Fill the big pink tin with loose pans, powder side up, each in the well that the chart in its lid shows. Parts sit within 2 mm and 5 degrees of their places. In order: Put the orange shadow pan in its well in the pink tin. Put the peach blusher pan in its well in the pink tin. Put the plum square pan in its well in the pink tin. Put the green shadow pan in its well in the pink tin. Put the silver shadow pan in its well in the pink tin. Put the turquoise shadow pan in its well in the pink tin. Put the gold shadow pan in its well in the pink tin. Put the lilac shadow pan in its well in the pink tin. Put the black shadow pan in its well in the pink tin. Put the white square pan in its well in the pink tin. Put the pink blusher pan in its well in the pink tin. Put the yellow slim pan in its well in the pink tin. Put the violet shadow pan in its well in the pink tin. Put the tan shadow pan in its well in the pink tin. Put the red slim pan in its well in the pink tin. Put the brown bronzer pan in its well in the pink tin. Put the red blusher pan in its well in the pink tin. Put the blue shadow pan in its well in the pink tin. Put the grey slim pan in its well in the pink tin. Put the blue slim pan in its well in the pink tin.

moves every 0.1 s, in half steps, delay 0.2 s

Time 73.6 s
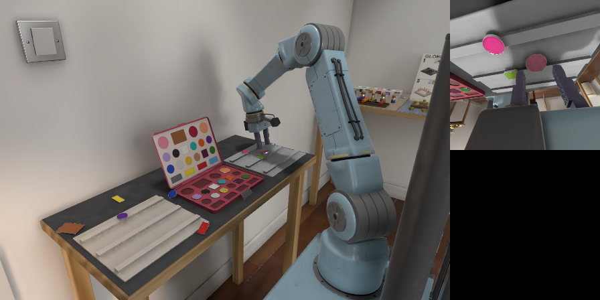C522 R535607499520597485562500578041e561517445

R501514498
R501510498
R500506500
hold
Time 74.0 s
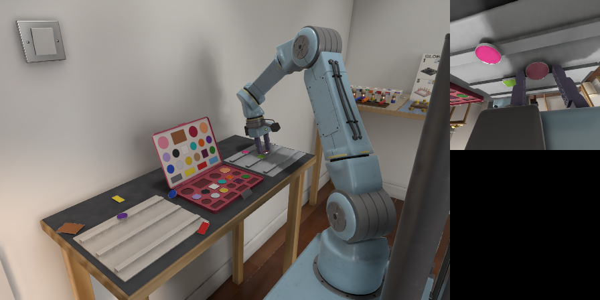C522 R536611498520597485562500578041e560517447

hold
R500498500500500500492
hold
hold
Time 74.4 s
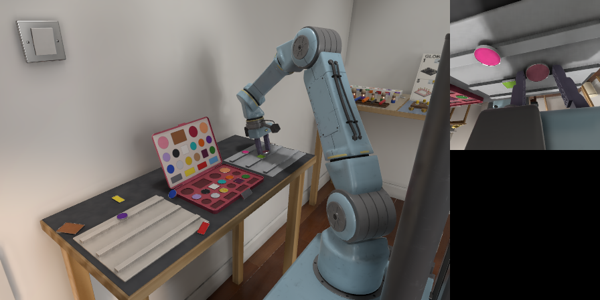C522 R536611498520597485562500578040e560518447

hold
R500498500
R497482501
R490466496500502500500
R473462476503510502500
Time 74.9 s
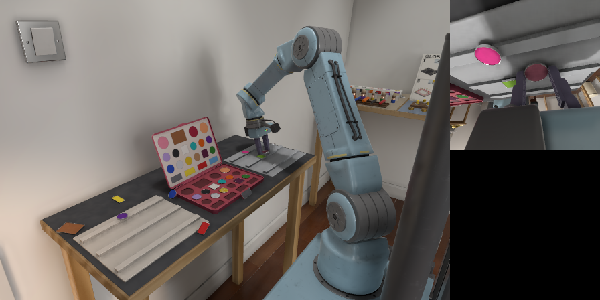C522 R536609498520597485562500578035e560517446

R452472453506518501500
R434482435509524501500
R428492427510526504500
R427496421510528504500
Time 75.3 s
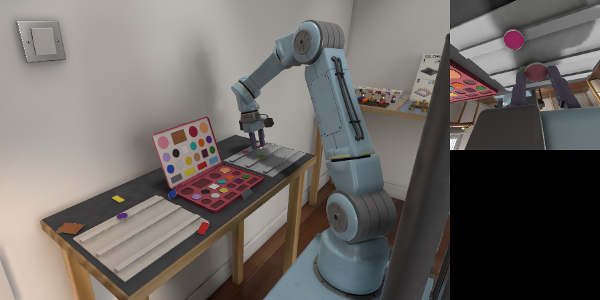C522 R526603490517598487571497570035e558513438

R425498420510530504500
R426498423508530503500
R427496424507530504500
R426496423508530505500
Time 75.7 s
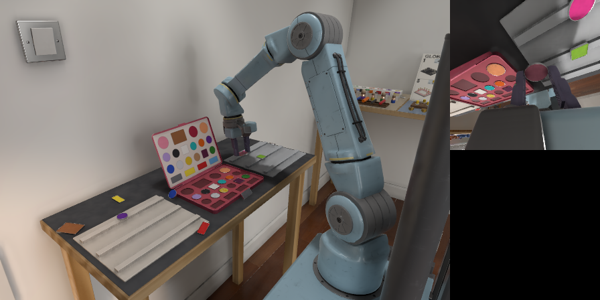C522 R510603473512599491585494553035e553510429

R426498423508528505500
R427498424507528504500
R426496423507530504500e478500475
R426496423506530506500
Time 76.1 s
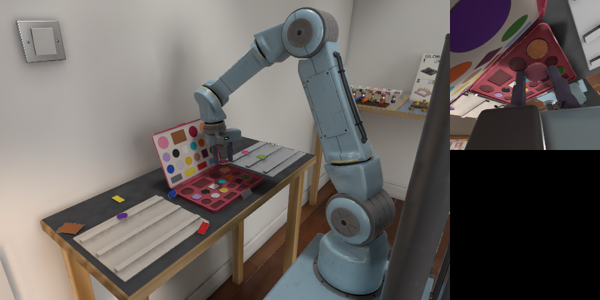C522 R494602456507600495594495533035e548508421

R429498425506530506500
R430498428506528506500
R439502436506524506500
R458514457502518504500
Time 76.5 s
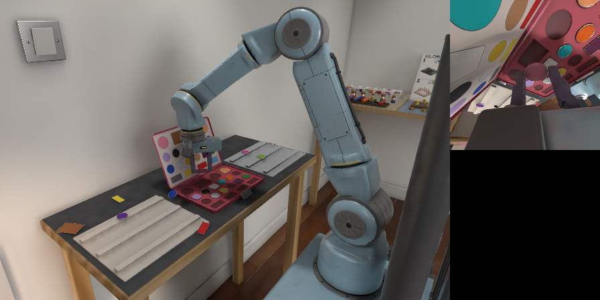C522 R478601440503600499599498512035e542509415

R475524475501510503500
R489520491
hold
hold
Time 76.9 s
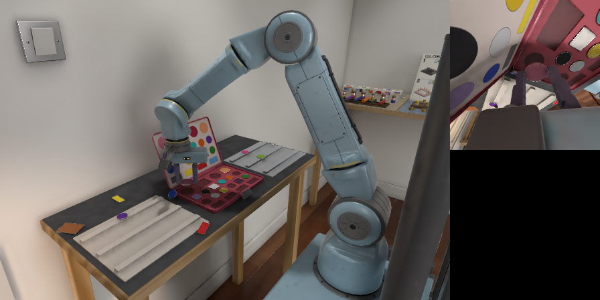C522 R472605434500600500600500503035e537510414

hold
R501512503
R500524504
R501526503
R500522500
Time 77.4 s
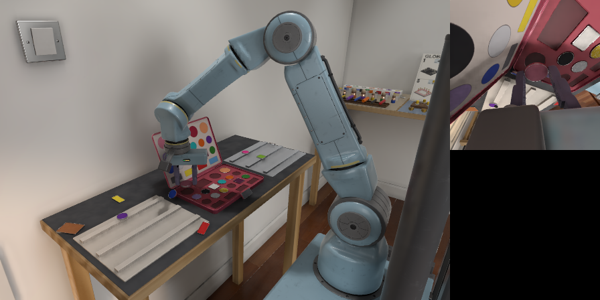C522 R472607434500600500600500503035e536511415

R500516500
R499510502500500500503
hold
hold
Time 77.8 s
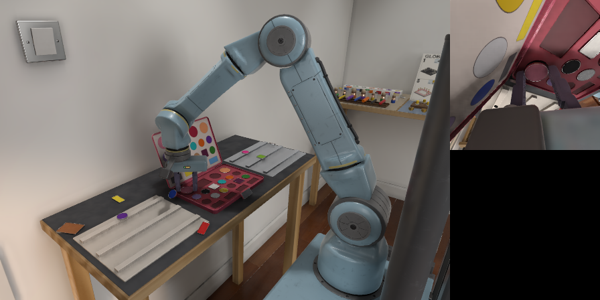C522 R471611434500600500600500503035e535512416

R500498500
R500494500
hold
hold
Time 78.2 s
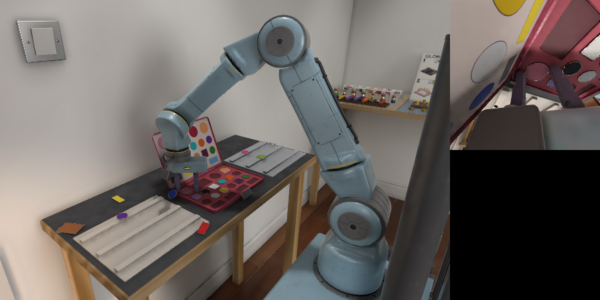C522 R471611434500600500600500503038e535512415

R497500501
hold
R500498500500500500507
R501482498500502500500
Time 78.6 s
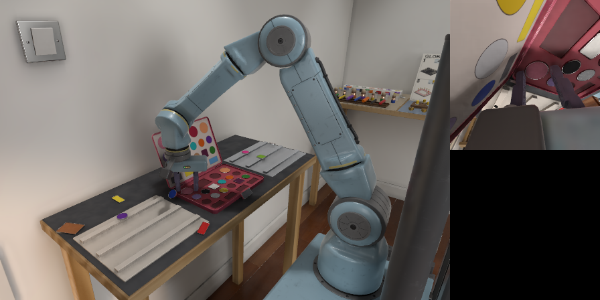C522 R471610434500600500600500503038e535512415

R496466495500504500500
R480462476501514503500
R462470459500526504500
R436480460498536503500
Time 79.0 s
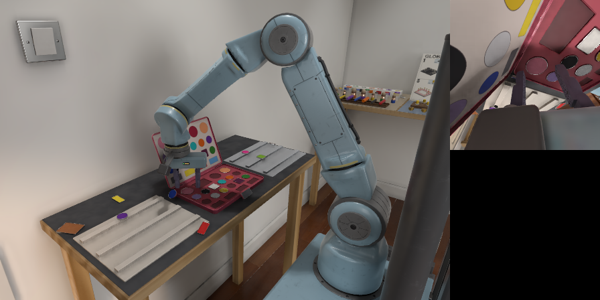C522 R470606433500600500600500500045e536511413

R417494474498542503500
R406502488499542502500
R404502499498538499500
R402504509499538497500
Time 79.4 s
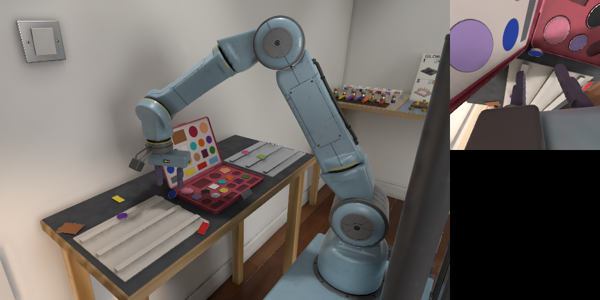C522 R456602426497600500596503473045e526515411

R406504510499536497500
R415506511501532498500e429560507
R424510512501528498500
R451518507500518500500
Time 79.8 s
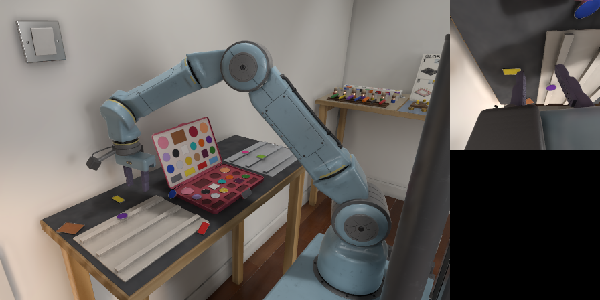C522 R435603428499600500585500447045e509528411

R473526502500510500500
R492516502
R497506501
hold
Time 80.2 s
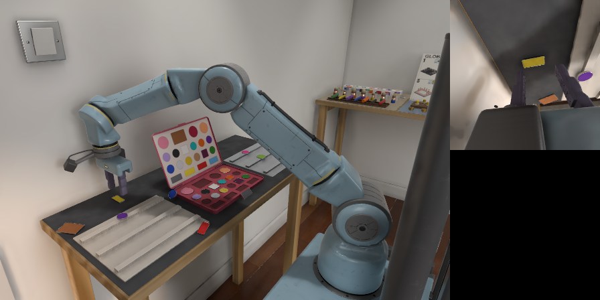C522 R426607429501600500578500437045e502536412

hold
R500512504
R499522506
R499524506
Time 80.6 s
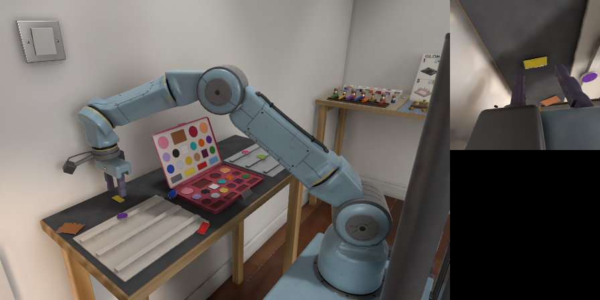C522 R426607429500600500578500437045e502536412

R498518503
R499516502
R500512500500500500493
hold
